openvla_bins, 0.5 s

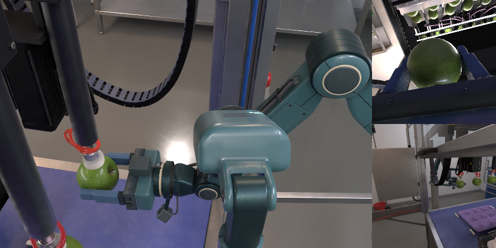R -175 98 769, -99 -3 12, -11 68 -73, 76. Camera 929, 1 -73 -68

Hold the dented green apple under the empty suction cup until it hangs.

128 127 127 128 127 129 245
